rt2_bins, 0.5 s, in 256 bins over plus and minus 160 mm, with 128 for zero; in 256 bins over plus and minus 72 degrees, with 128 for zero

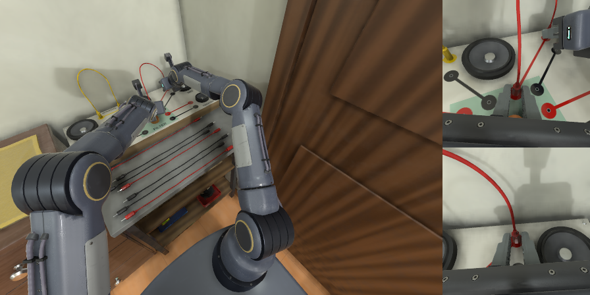R 805 -324 68, 79 5 -61, 6 -100 0, 17. L 682 -190 67, 73 -30 -62, -37 -93 0, 17. Base. Camera 34 -49 544, 50 -39 -77, -62 -79 0

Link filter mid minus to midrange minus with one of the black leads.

0 79 126 149 110 147 145 216 89 161 150 148 145 116 216 128 128 128
